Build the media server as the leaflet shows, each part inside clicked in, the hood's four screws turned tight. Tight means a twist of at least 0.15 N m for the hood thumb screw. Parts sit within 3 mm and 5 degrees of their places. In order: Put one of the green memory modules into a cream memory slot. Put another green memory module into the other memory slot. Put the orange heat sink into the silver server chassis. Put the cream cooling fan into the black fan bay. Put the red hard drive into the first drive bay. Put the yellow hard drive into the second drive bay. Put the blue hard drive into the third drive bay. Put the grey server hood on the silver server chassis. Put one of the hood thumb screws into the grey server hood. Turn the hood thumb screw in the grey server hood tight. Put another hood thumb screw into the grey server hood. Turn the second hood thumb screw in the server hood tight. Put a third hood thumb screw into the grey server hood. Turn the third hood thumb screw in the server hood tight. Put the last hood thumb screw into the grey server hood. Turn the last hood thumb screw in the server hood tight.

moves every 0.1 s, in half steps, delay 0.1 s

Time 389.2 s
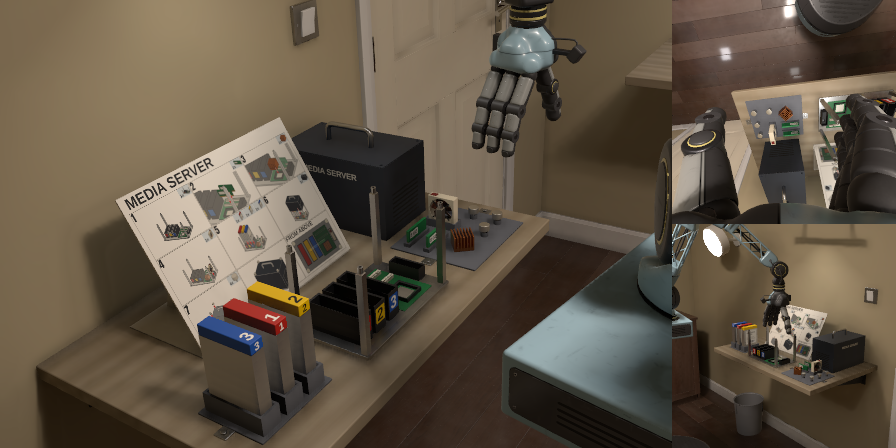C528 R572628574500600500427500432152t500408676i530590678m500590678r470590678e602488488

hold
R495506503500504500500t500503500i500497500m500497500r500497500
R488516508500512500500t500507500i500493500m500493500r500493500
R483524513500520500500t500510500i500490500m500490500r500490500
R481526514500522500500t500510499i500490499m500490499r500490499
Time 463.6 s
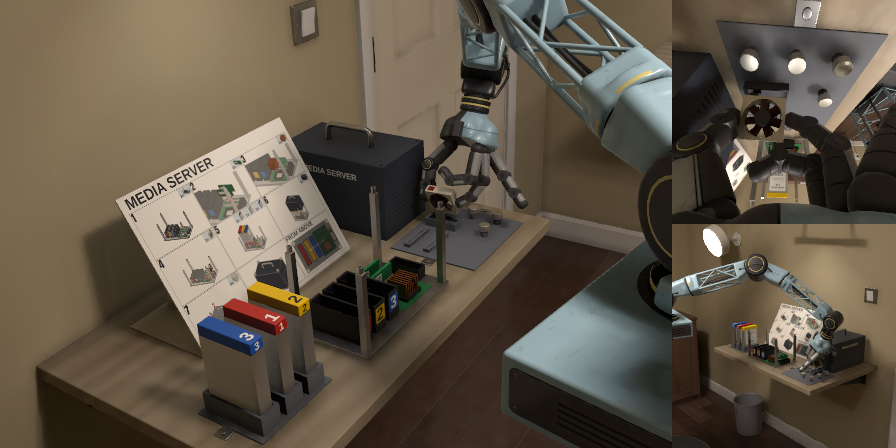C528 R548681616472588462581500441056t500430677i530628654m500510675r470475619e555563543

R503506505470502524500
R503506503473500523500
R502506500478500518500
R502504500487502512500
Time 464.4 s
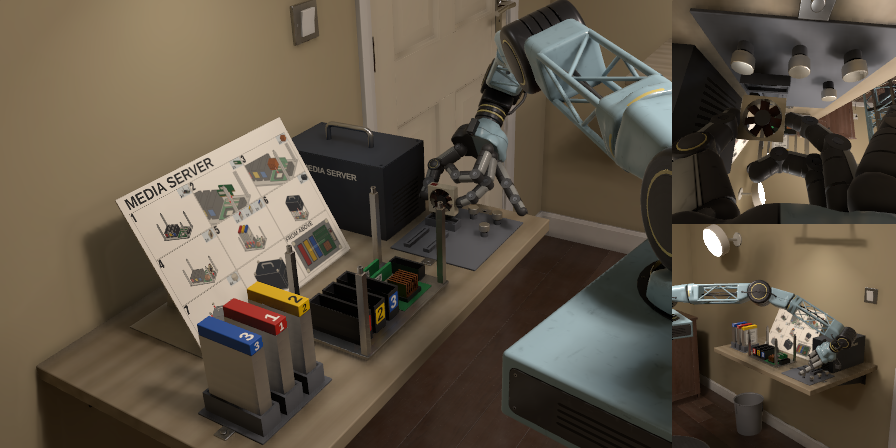C528 R549681617455567441580502440056t500430677i530628654m500510675r470475619e574589552

hold
R500506498500500502500
R500514500499500504500
R500516500
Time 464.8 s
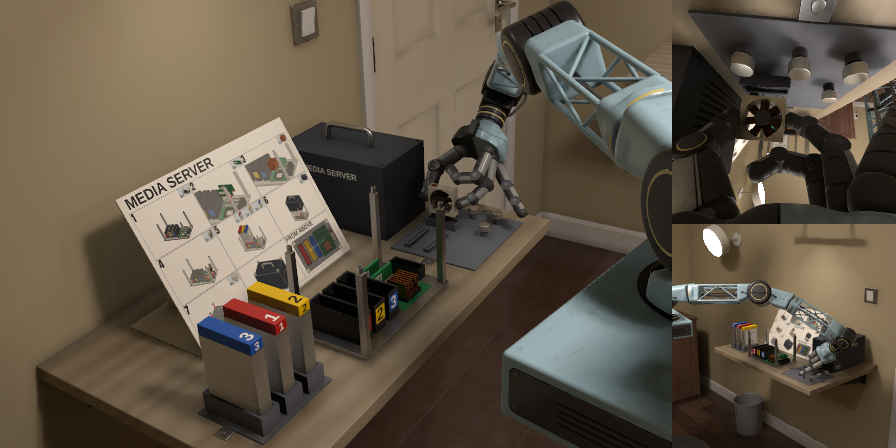C528 R549682617454566441580502440056t500430677i530628654m500510675r470475619e575590552

R500516500500502502500
R498512500
R500512500
R500510500
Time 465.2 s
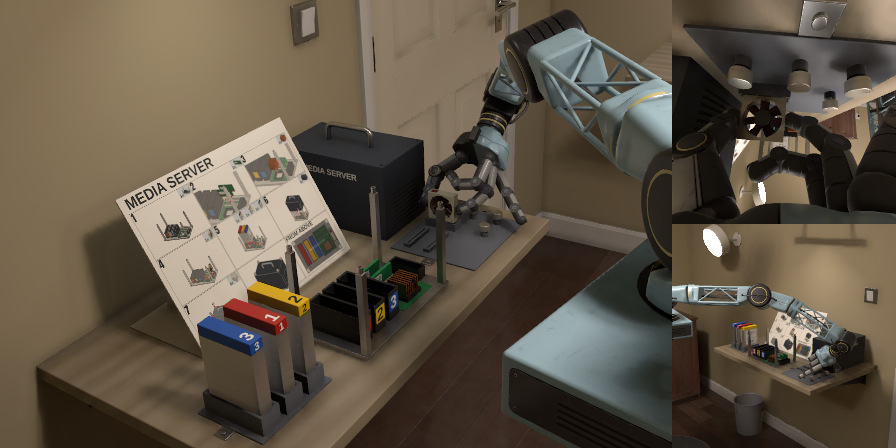C528 R549686617453565441580503440056t500430677i530628654m500510675r470475619e576593553

R500510498
R500506498
hold
hold
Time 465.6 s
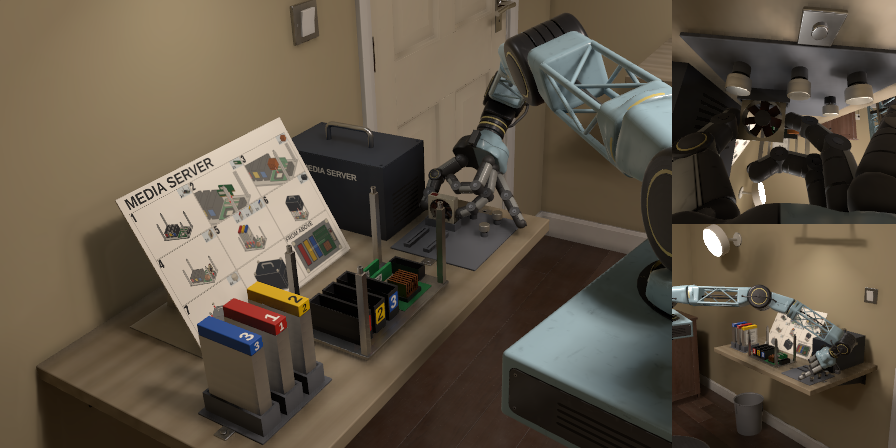C528 R549687617453566441580503440056t500430677i530628654m500510675r470475619e576594553

Rt500491498m500503499
Rt500489497
Rt500489497
Rm500505501
R500500500t500498500m500504502
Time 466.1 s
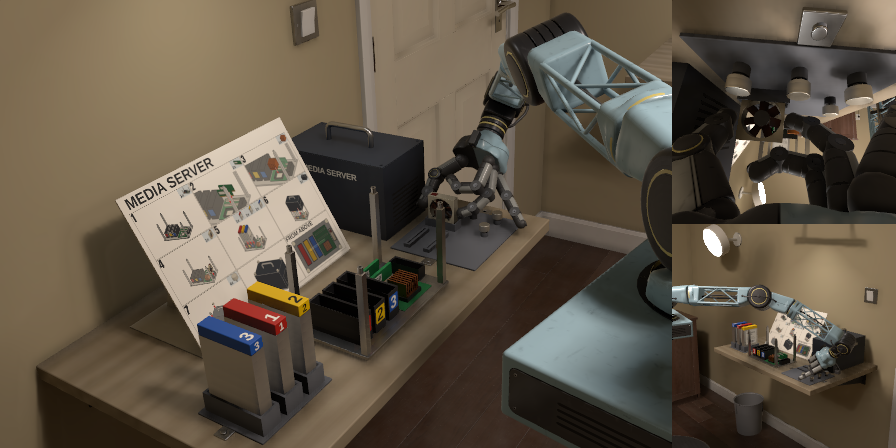C528 R549688617453566441580503440067t500421675i530628654m500512674r470475619e576594553

Rt500502501m500502501
Rt500504502m500500501
Rm500500501
Rt500503501
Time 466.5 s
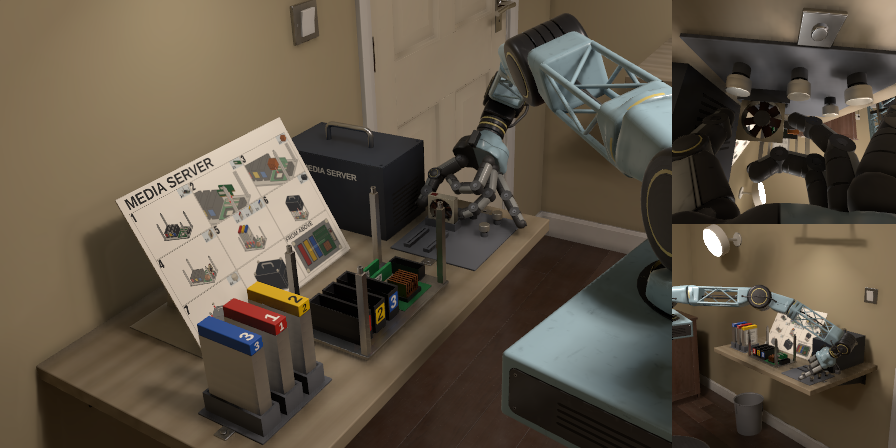C528 R549688617453566441580503440071t500420675i530628654m500515676r470475619e576594553

Rm500501501
Rm500501501
Rt500501500m500501501
R500498500502500500500t500504500i500498502
R498490500508500493500t500504500
R498478498515498489500
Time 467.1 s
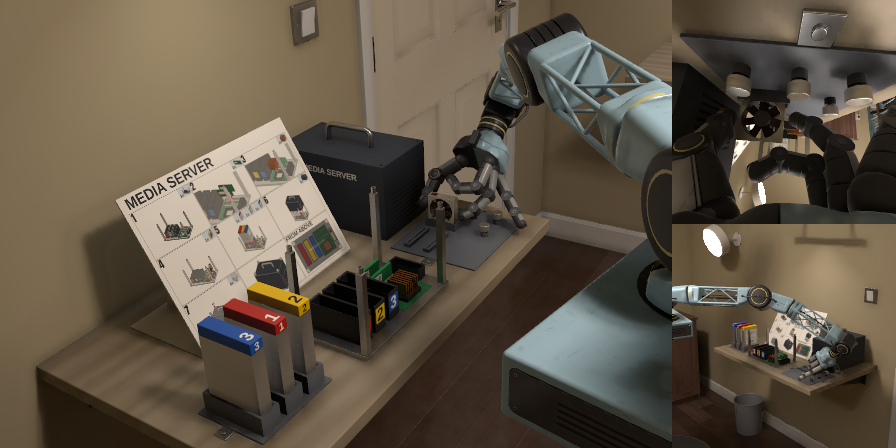C528 R549688617453566441580504440069t500424676i530628654m500517678r470475619e576594553

R497470497521498486500
R498472498522498484500e442408475
R498474498522496482500
R497476497524494485500
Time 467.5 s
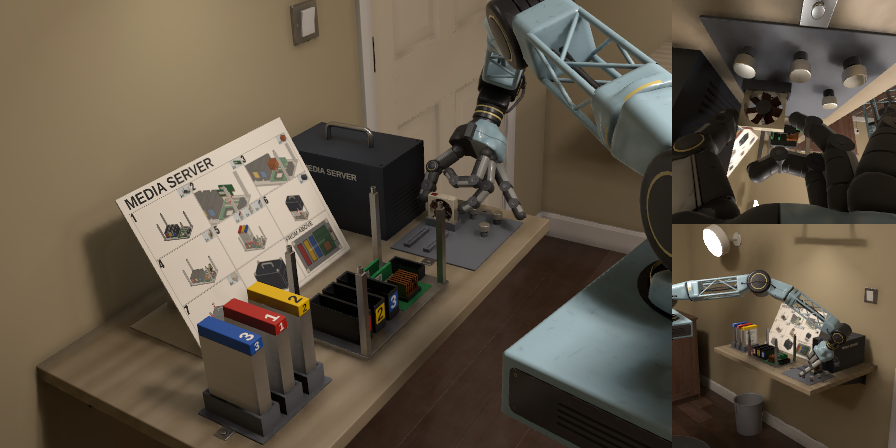C528 R549683617458575449580505441066t500427676i530626656m500517678r470475619e566576549

R498474498526492485500
R500476498526490483500
R497476497529488482500
R497476497531486480500
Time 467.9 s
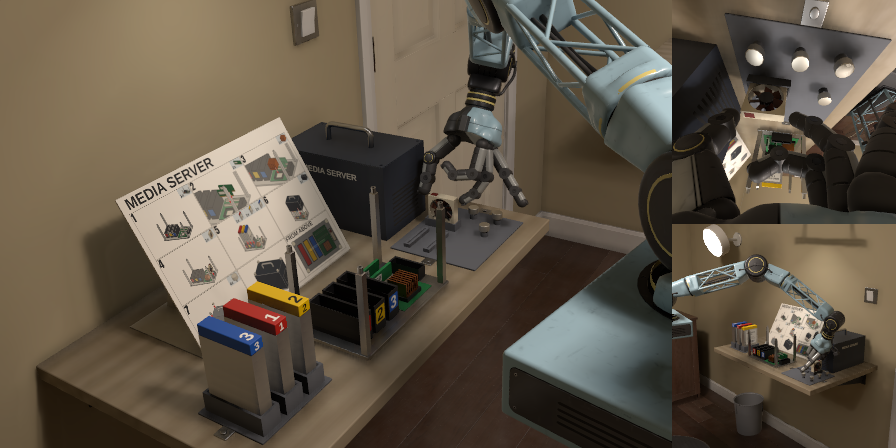C528 R549679617469587462583506445066t500427676i530626656m500517678r470475619e556559542

R497476497531486480500
R497478497529486482500
R497480497529486482500
R497480497527486479500
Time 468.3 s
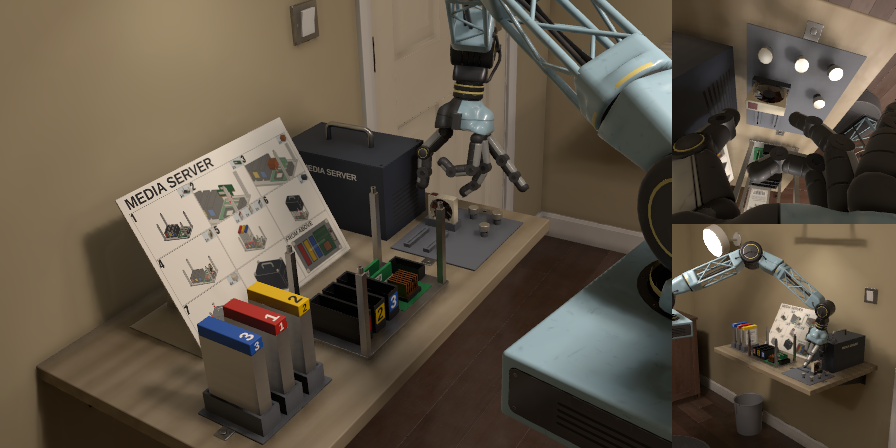C528 R549674617484597481589505455066t500427676i530626656m500517678r470475619e544545532

R497482495522488482500
R497488497517490487500
R500494500508494492500
hold
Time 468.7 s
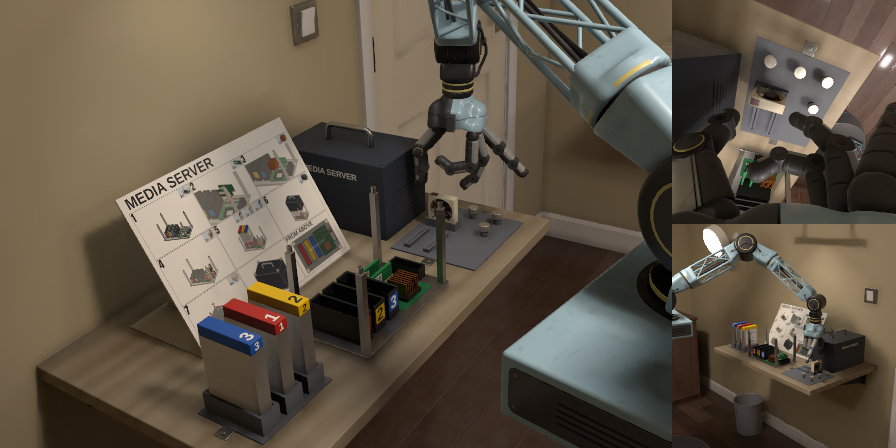C528 R548670616498600499594501465066t500427676i530626656m500517678r470475619e535536522

hold
hold
R496500501502488500500t500511500i500463522m500509500r500510527
R493500503502472500500t500514500i500459522r500551559
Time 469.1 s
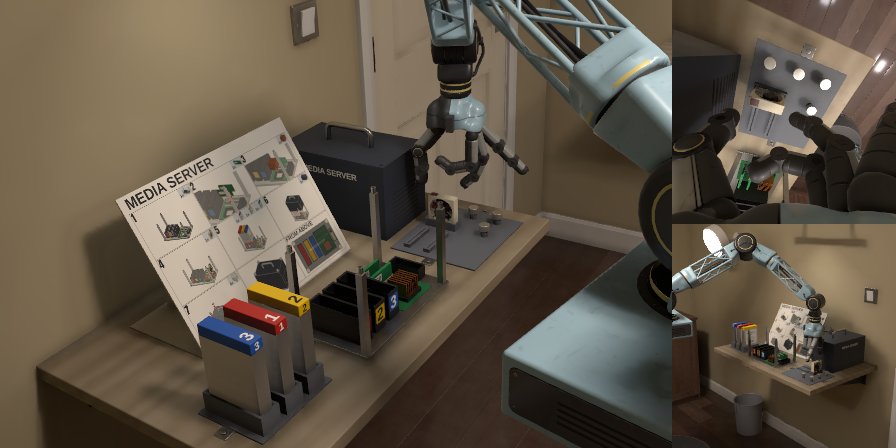C528 R549670616500600500594500466066t500427676i530626656m500517678r470475619e534536522

R493498503500458500500t500516500i500462517r500550554
R491498504500450498500t500514500i500479505
R489498506502446498500t500513500i500486501
R489498504500444500500t500512500i500488500
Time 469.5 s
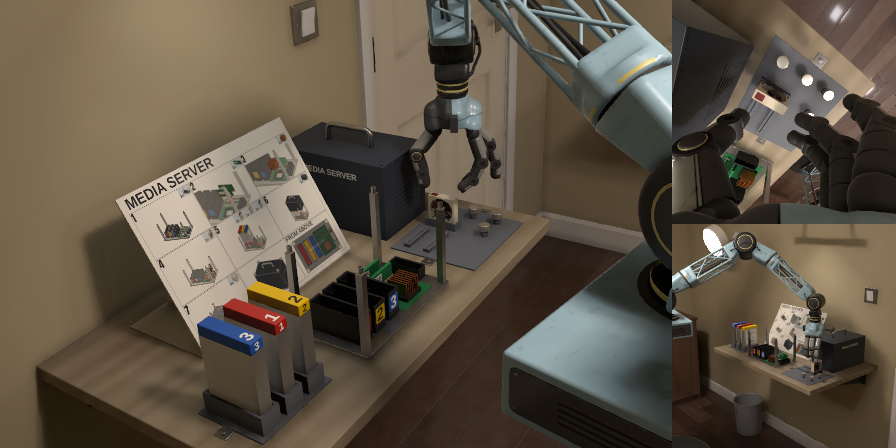C528 R547670617501600501600499494060t500442676i530583678m500525678r470521677e537535522

R491498504500444500500t500512500i500488500
R491500504500446498500t500512500i500489500
R489500504500446498500t500512500i500489500
R489498504500444498500t500512500i500489500
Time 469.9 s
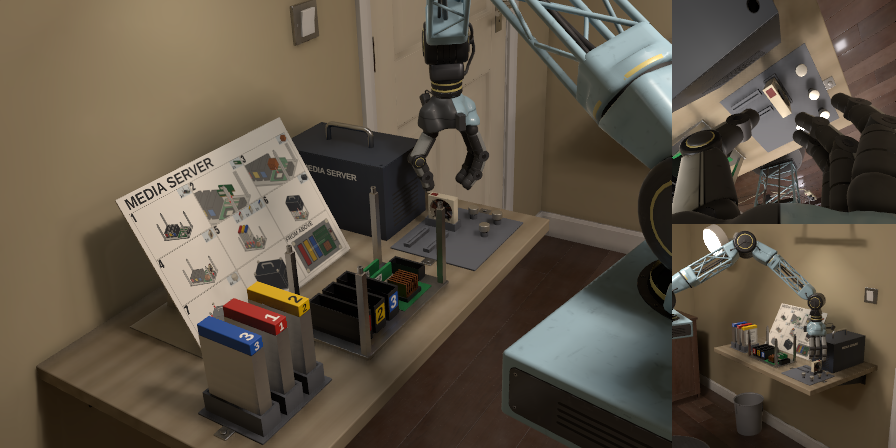C528 R545669618501600501595499531048t500454676i530570678m500526678r470525678e540533523

R490498506500444498500t500512500i500489500
R489498504500448500500t500507500i500488500
R491498504500456500500t500506500i500488500
R495498503502468498500t500504500i500488500
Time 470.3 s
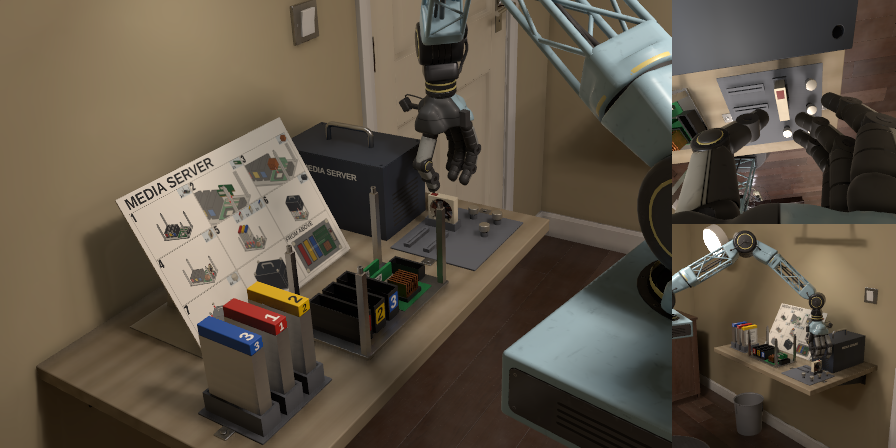C528 R542669619502600502570497571034t500468676i530555678m500526678r470525678e544532524

R498500502502482500500i500488500
R498500500500494500500i500488500
Ri500488500
Ri500488500
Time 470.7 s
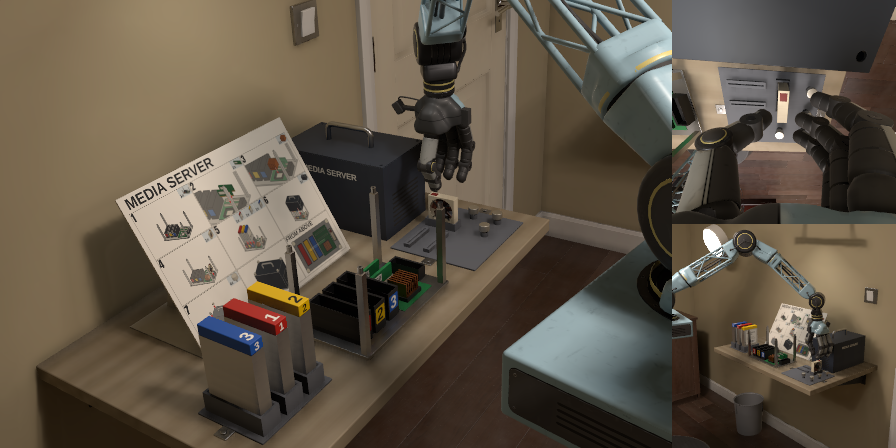C528 R542669620502600504558496581030t500472676i530541678m500526678r470525678e546532525

R500502498i500488500
R500522498t500503499i500501500m500499500r500499500
R500542498500502500500t500507498i500502499m500496499r500497499
R500546498t500501500i500497500m500500501r500501500
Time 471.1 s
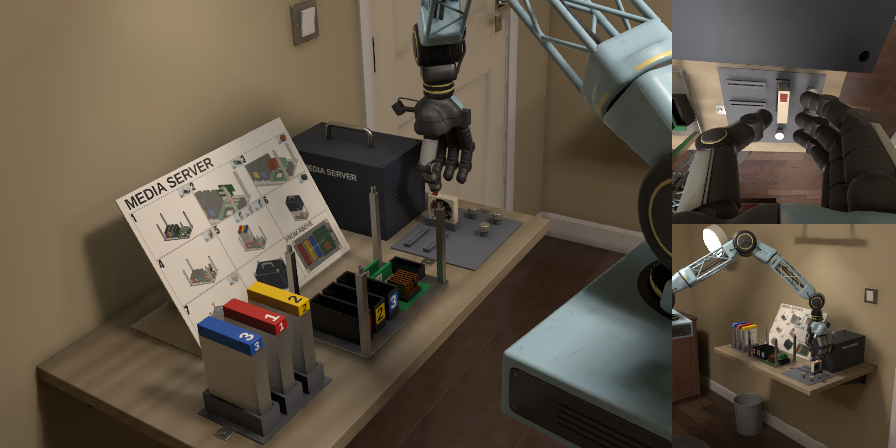C528 R542671619502600503558496581030t500472676i530529678m500526678r470525678e545533525

R500536498t500498500m500501500r500501500
R500520498
Rm500501500
hold
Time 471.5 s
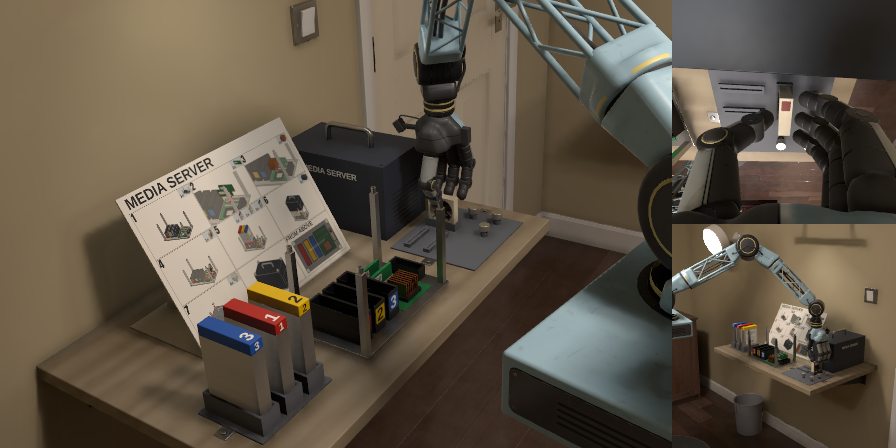C528 R542679619502600503559496581028t500473675i530527678m500525678r470525678e545537528

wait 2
Rt500501500i500499500m500498500r500499500
Rt500504500i500495500m500495500r500496500
Rm500495500
Rt500504500i500495500m500495500r500496500
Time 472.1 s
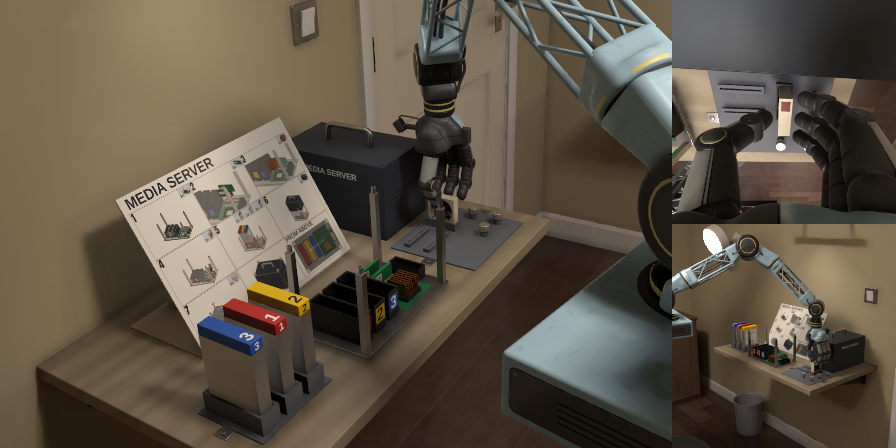C528 R542679619502600503559496581028t500473675i530525678m500524678r470524678e545537527

Rt500504500i500495500m500495500r500496500
Rt500504500i500495500m500495500r500496500
Rt500504500i500495500m500495500r500496500
Rt500504500i500495500m500495500r500496500
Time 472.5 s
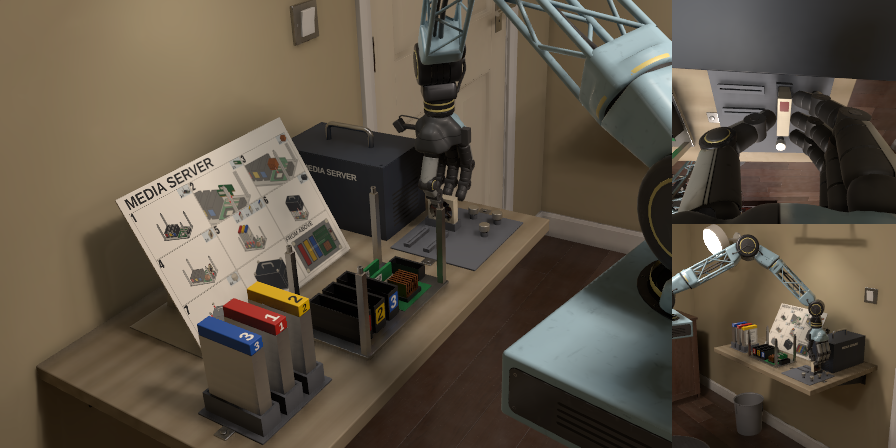C528 R542679619502600503559496581017t500478675i530519678m500518678r470519678e545537527

Rt500499500i500495500m500500499r500496500
Rt500506498i500497499m500496498r500497499
Rt500522490i500489495m500488495r500490496
Rt500536481i500482492m500481493r500483493
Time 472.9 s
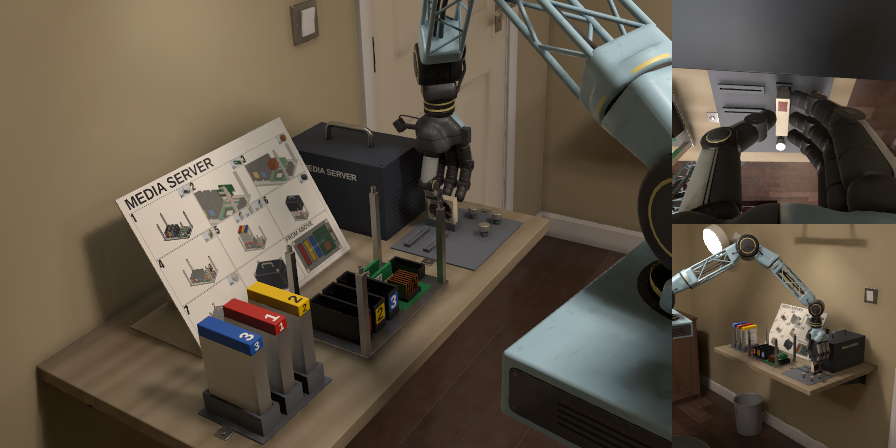C528 R542679619502600503559496581015t500478676i530515679m500516678r470516678e545537527

Rt500539477i500480490m500478491r500480491
Rt500538478i500479491
Ri500479490
Rr500479491
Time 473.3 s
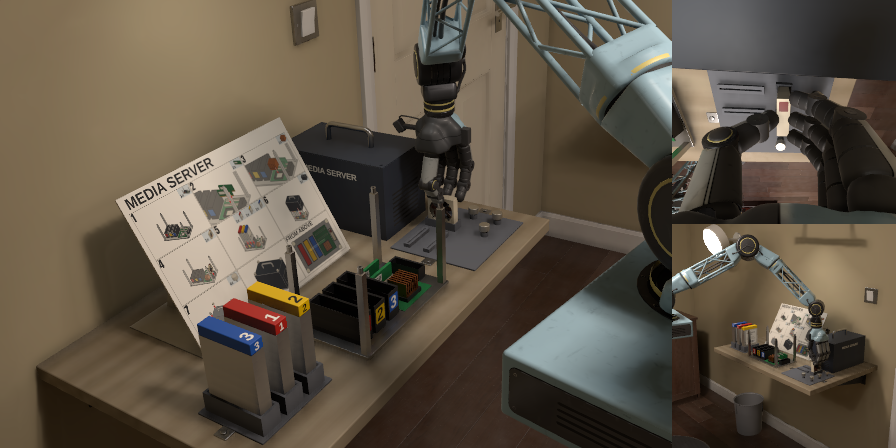C528 R542679619502600503559496581011t500481674i530515678m500515678r470516678e545537527

Rt500536479
hold
R500494500
R500480500
R498460498
R495440493
R490428481
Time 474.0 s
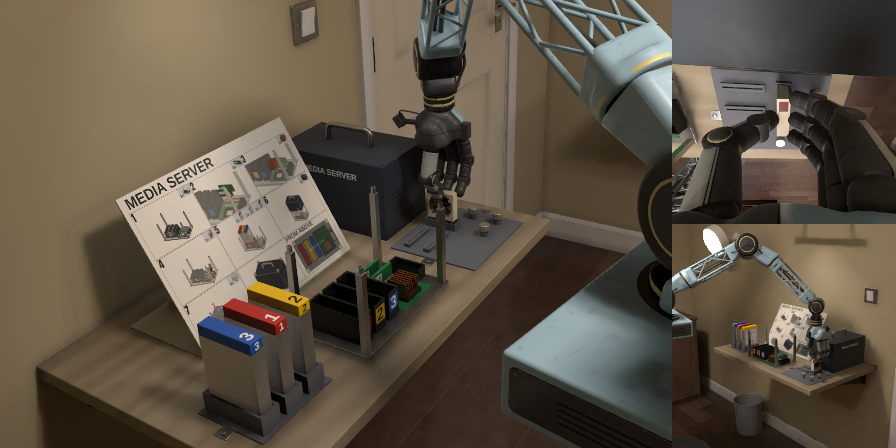C528 R542675619502600504559496581011t500481674i530515678m500516678r470516678e545534526

R479438456
R468456430
R459478415
R456492413
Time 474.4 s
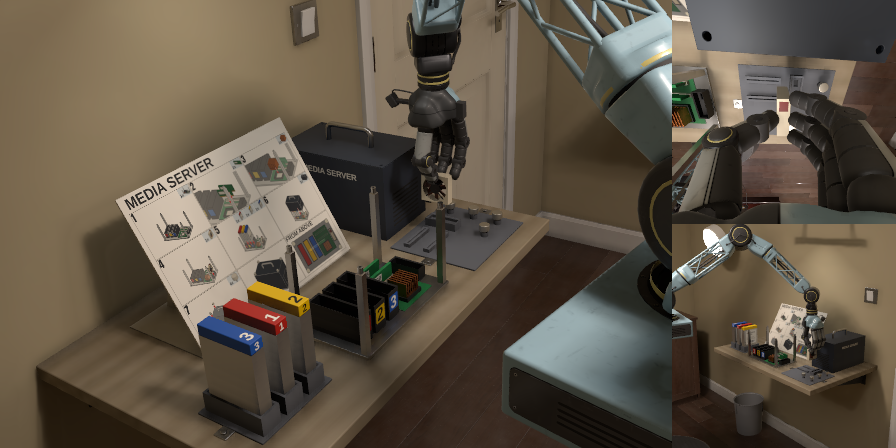C528 R538663612502600504559496581011t500481674i530515678m500516678r470516678e543522516

R456500411
R458500411
R458498411
R456500411
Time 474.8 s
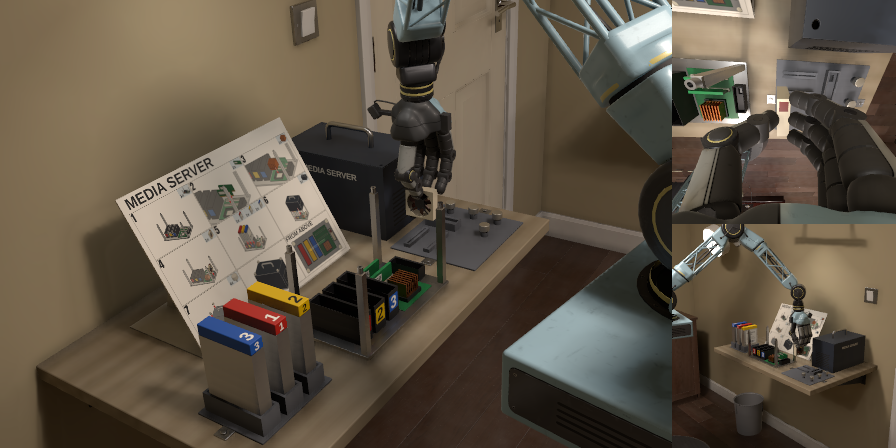C528 R527661591502600504559496581011t500481674i530515678m500516678r470516678e538513504

R459510415
R465520427
R479530456
R493534486
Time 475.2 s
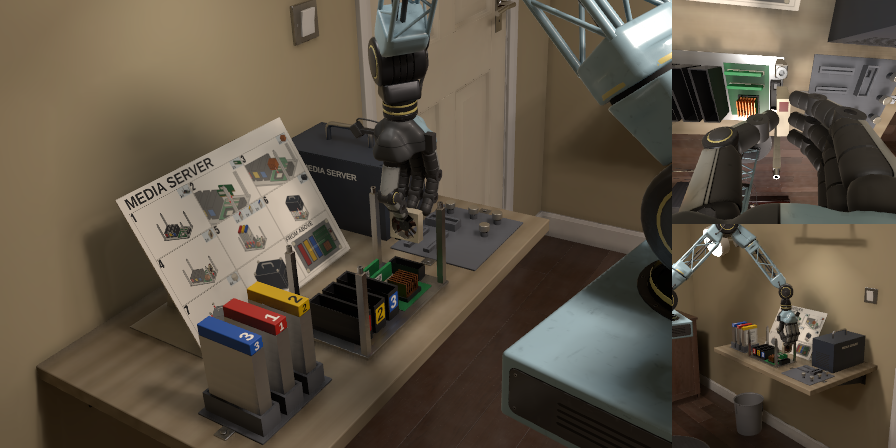C528 R519663573502600504559496581011t500481674i530515678m500516678r470516678e534509495

R500530500
R502522502
R500510500
hold
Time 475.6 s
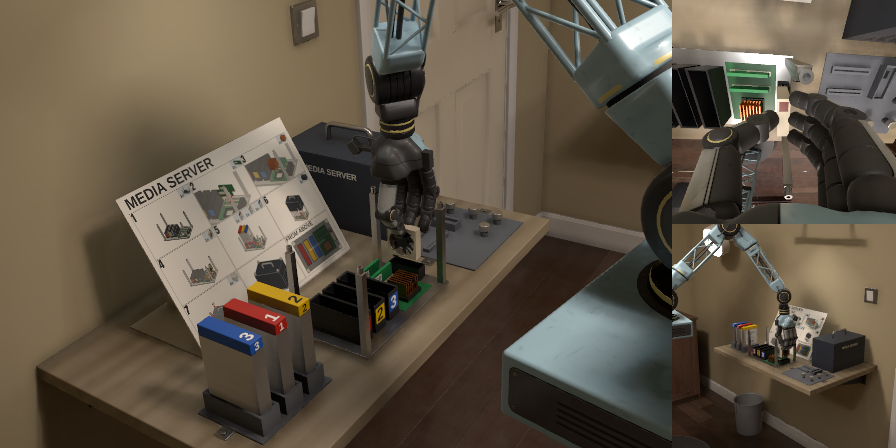C528 R518670571502600503559496581011t500481674i530515678m500516678r470516678e532512497

Rt500536480m500477490r500478490
hold
hold
R502502500500504498500
R504506499503506497500
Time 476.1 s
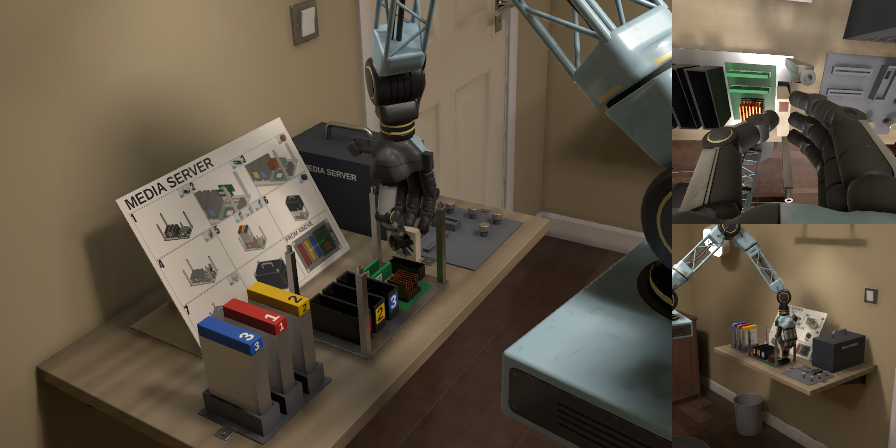C528 R518670571502600503559496580011t500481674i530515678m500516678r470516678e532512497

R502510498502506498500
R502512498
R502514500500502498500
R502512500
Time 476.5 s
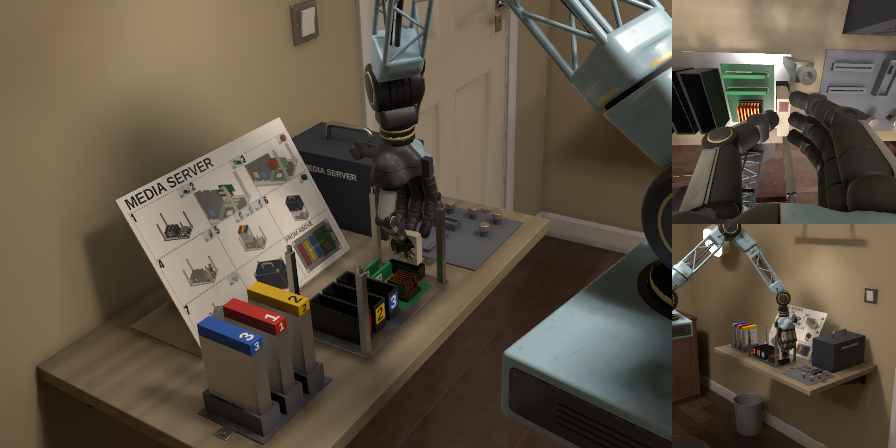C528 R518672571503600504562494578011t500481674i530515678m500516678r470516678e530513497

R500506500
hold
hold
hold
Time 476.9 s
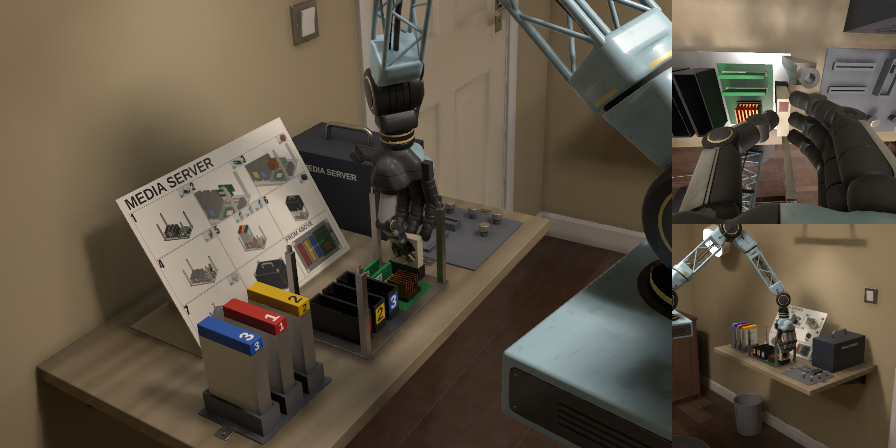C528 R518674571504600505562494578011t500481674i530515678m500516678r470516678e528514498

R500510500
R500522500
R500524500
R500520500
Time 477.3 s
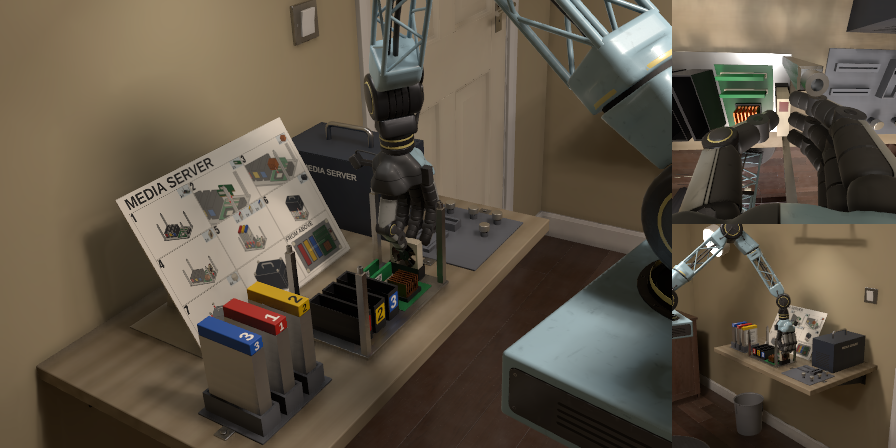C528 R518677571504600505562494578011t500481674i530515678m500516678r470516678e528516499

R500518500
R500524498
Rt500536479r500479491
hold
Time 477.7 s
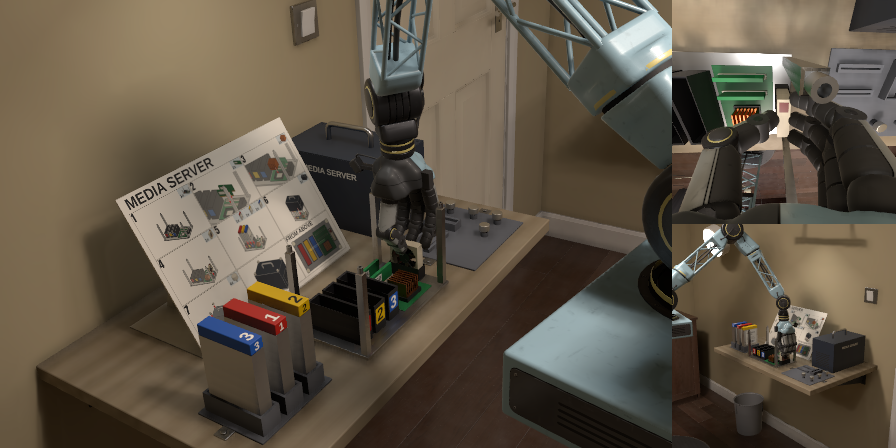C528 R518678571504600505562494578011t500481674i530515677m500516678r470516677e527517500

hold
R500508500
R500496500
R500496500
R500496500
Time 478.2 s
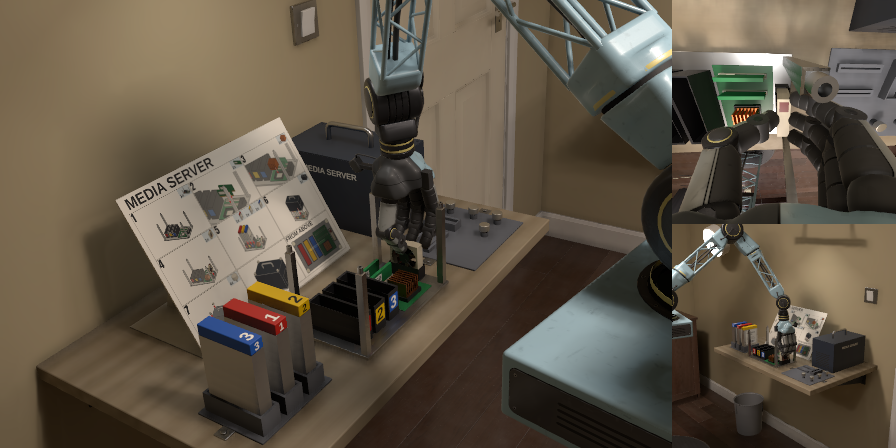C528 R518678571504600505562493578011t500482674i530515677m500516678r470516678e527517499

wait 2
Rt500530486i500493497m500482493r500494498
Rt500507501i500516506m500503503r500516506
Rt500472511i500555507m500539508r500555506
Rt500438506i500593489m500560503r500597485
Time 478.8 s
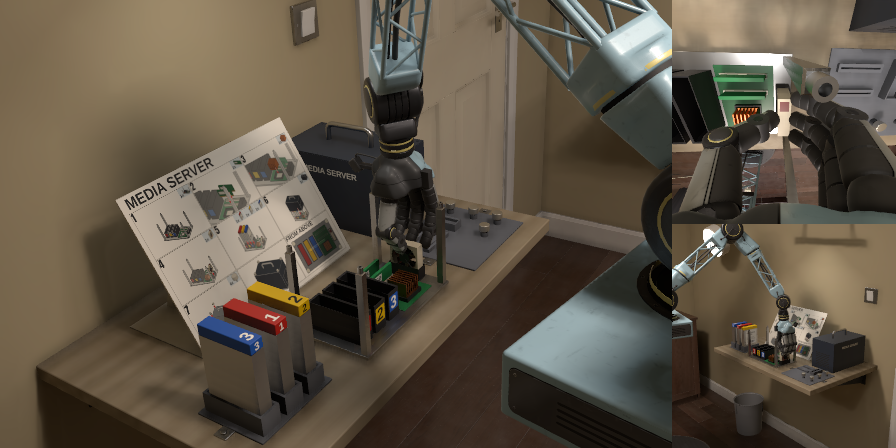C528 R518677571504600505562494578012t500482675i530518679m500518679r470519679e527516499

Rt500434502i500583480m500556499r500588475
Rt500451495i500552478m500538494
Rt500472492i500522486m500523493r500521485
Rt500484494i500515489r500510492
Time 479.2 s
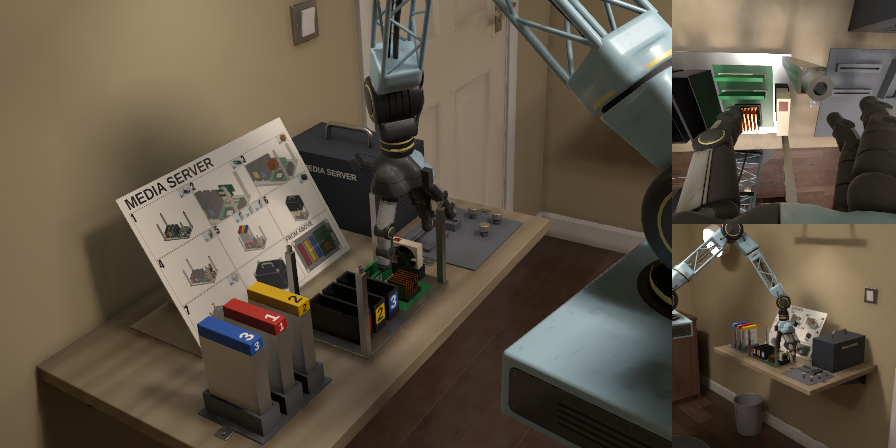C528 R518677571504600505562494578121t500429683i530605672m500573684r470610668e528516499

Rt500489495r500505496
R500488498500498500500t500498498m500499499
R500464498t500505499m500494500
R495436495500490500500t500509500m500490500
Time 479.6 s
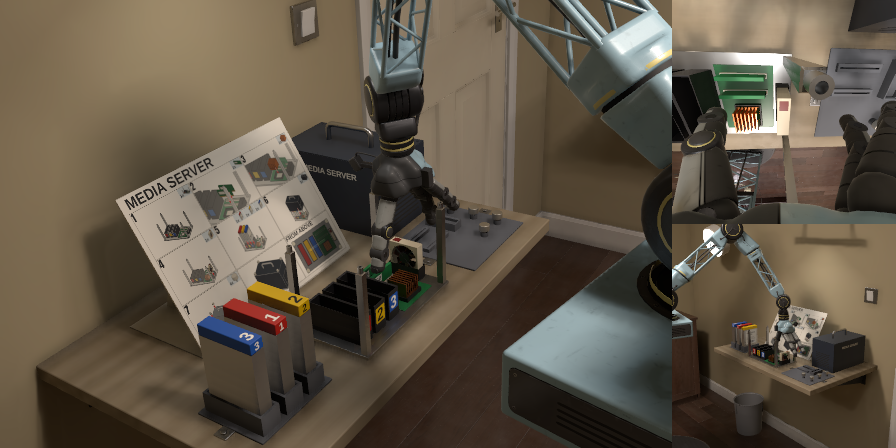C528 R518676571504600505562494578152t500408676i530624658m500589678r470624657e528516499

R490414488498478500500t500510499m500490500
R483406476496460499500t500510499m500489499
R473408465497442497500t500508500m500490500
R466424458497428497500t500507500m500496500
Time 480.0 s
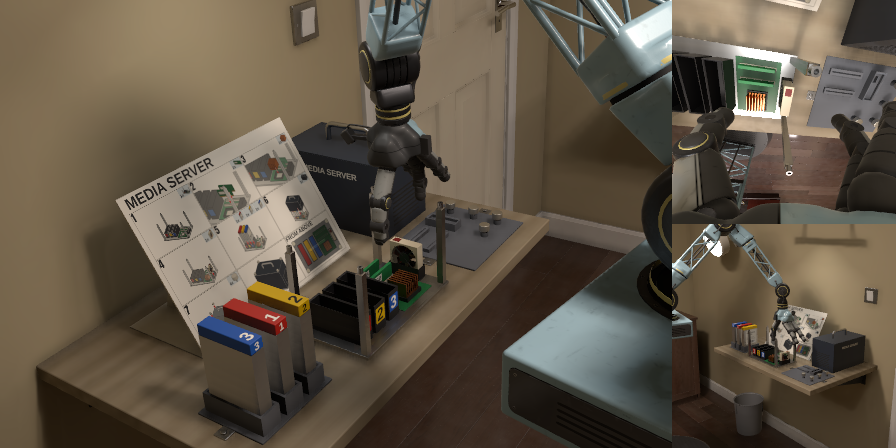C528 R516659568504600504547494588133t500420676i530624657m500576678r470625657e534505490

R463442453495422497500t500503500m500499500
R465460453495422497500t500506502i500497502m500482501r500497503
R465470453495420497500t500496500i500500499m500499500r500500499
R463478453495420497500t500499499i500501499m500501499
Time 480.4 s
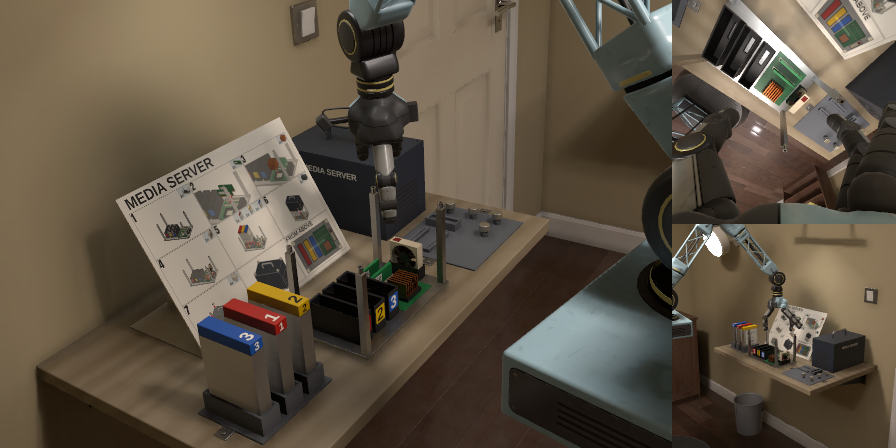C528 R509646558503600504492496600119t500426677i530624658m500569678r470624657e542496482

R465484453495422497500t500501499m500505500r500501499
R465492453494422499500t500504499m500503500r500505496
R466494452496420499500r500505496
R465496453496420499500r500502498
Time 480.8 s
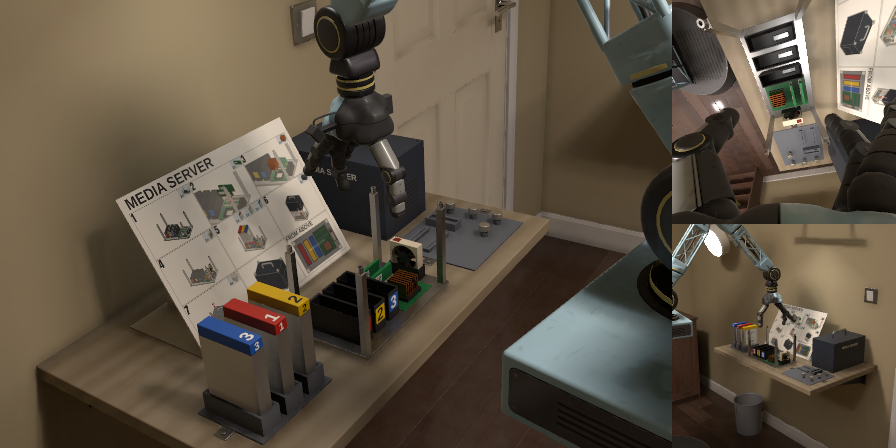C528 R501642548504600503436500577118t500427676i530625656m500568678r470622659e546492479

R463498453496420499500
R463500453494422499500r500500499
R465500453494422499500r500503497
R465500453496420499500
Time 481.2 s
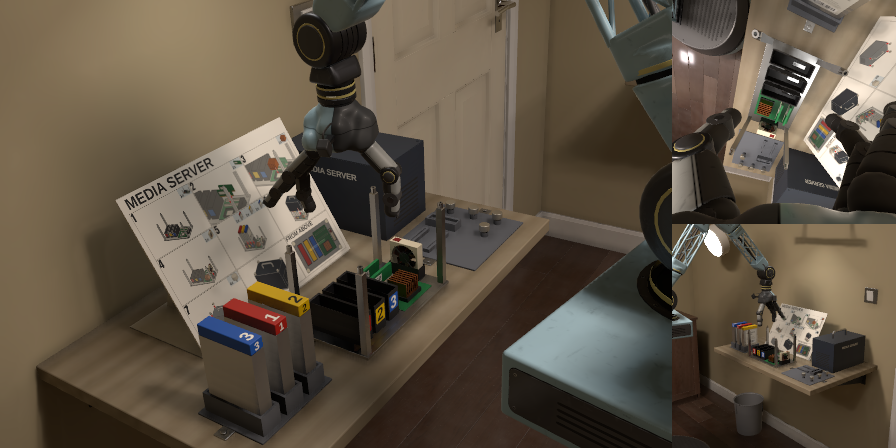C528 R493642538503600503403502526117t500429676i530625657m500569679r470622660e549491479

R466500452496420499500e500498498
R464500451496420501500
R463500453496420501500
R465500453496422499500
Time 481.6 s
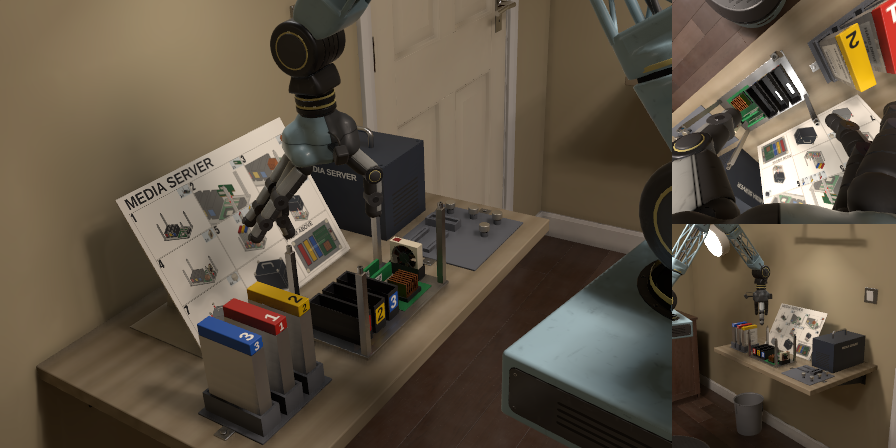C528 R485642527503600502406503465117t500429676i530625657m500569679r470622659e549491479

R465500453498422500500
R463500453498420502500
R465500453496420501500
R467500454496420499500
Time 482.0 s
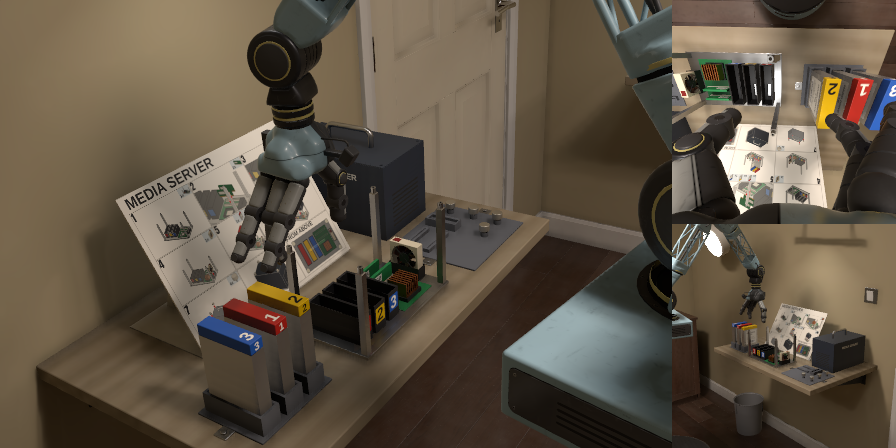C528 R477642517502600502444503417117t500429676i530625657m500569679r470623659e549492481

R466500452496422499500
R464500451496422501500
R465500453498420502500
R465500453498420502500
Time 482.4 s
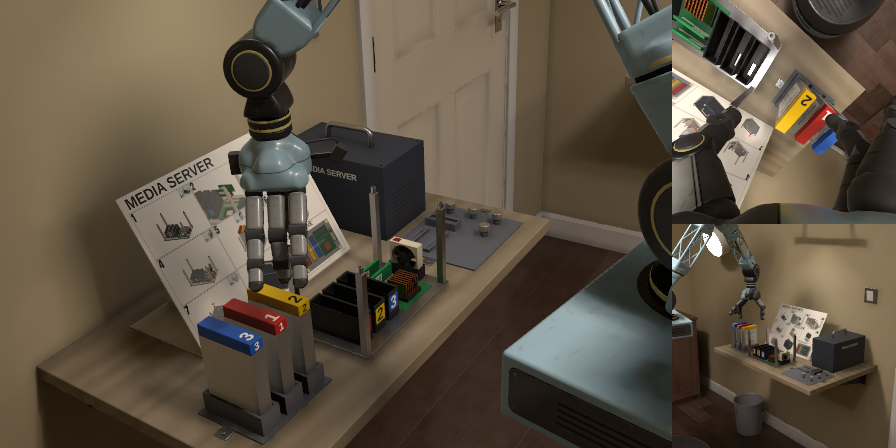C528 R470642508503600501494501400117t500429676i530625657m500569679r470623659e549494484

R464500451496420501500
R463502453496422501500
R465510455498422502500
R471522463497438503500
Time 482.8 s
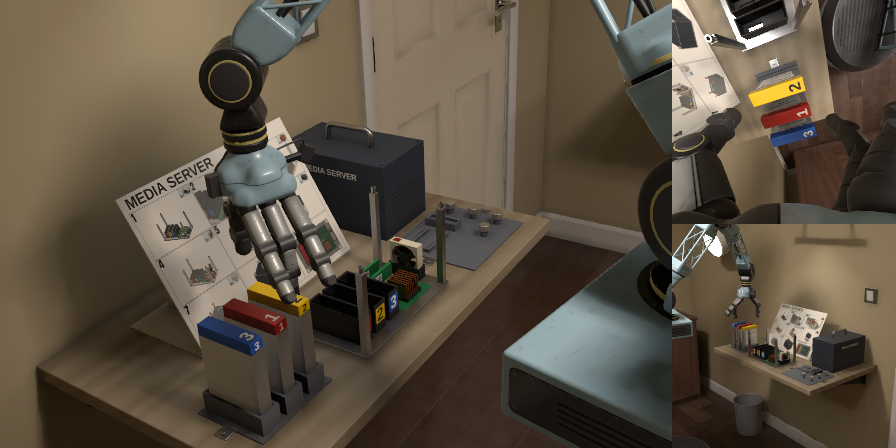C528 R461642496502600500559498419117t500429676i530625657m500569679r470623659e547498489

R486540479498466502500
R497540493
R498520498500498502500
hold
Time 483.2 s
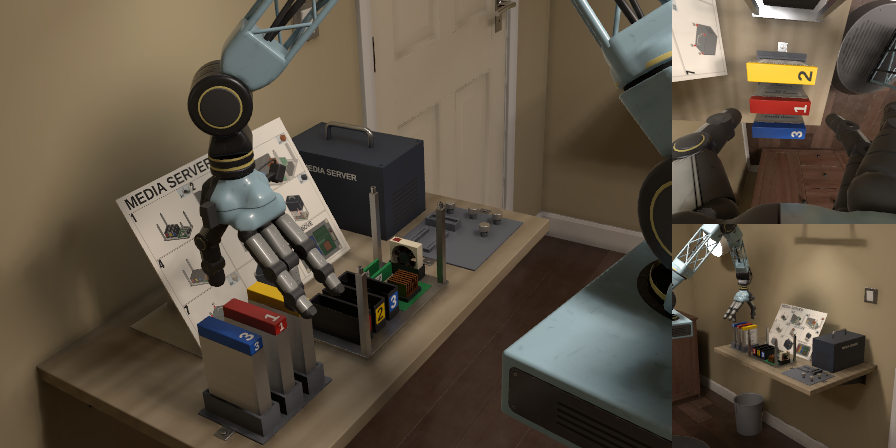C528 R457649491502600499581498441117t500429676i530625657m500569679r470623659e542503494

hold
hold
hold
R497512503
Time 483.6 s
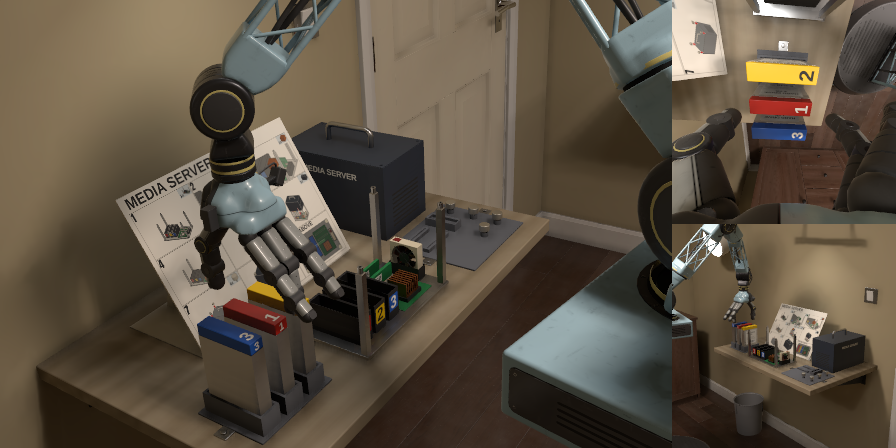C528 R457649491501600499581499441117t500429676i530625657m500569679r470623659e542503494

R494528507500502498500
R495538505
R498538500500500500500
R500532500
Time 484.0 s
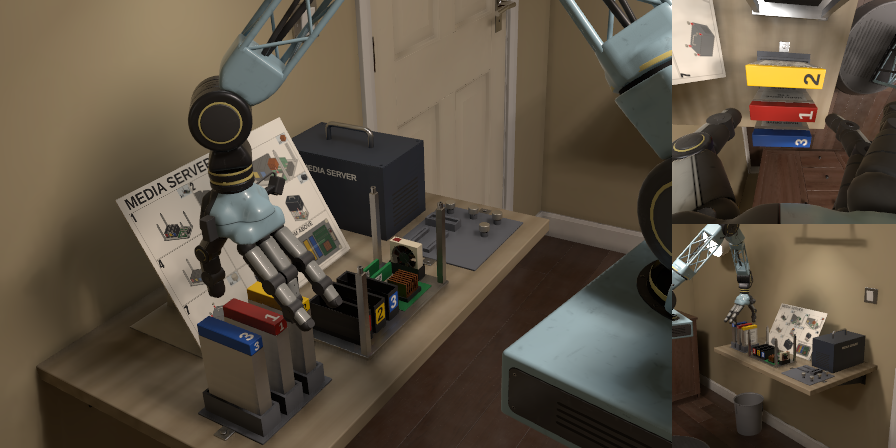C528 R456654492502600499580498440117t500429676i530625657m500569679r470623659e539506496

R500522500
R500512500
hold
hold
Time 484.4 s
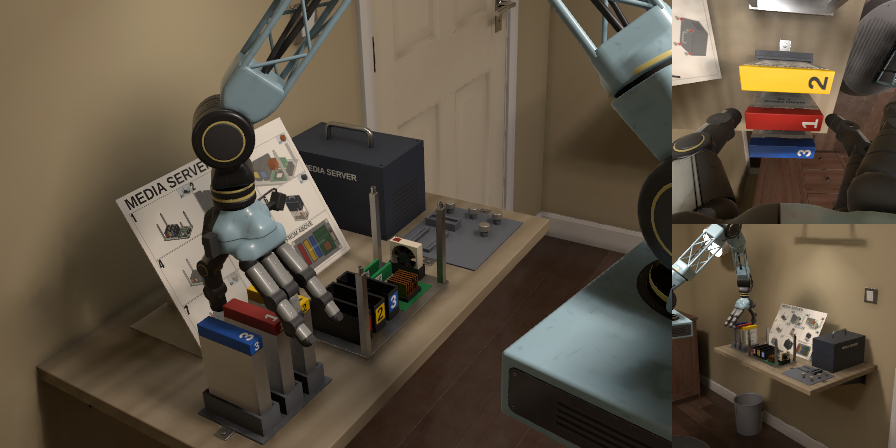C528 R456660492502600499580498440117t500429676i530625657m500569679r470623659e536509497

hold
Rt500503500m500498500r500502498
Rt500505500m500496500
hold
Rm500496500
Rt500502500m500496500
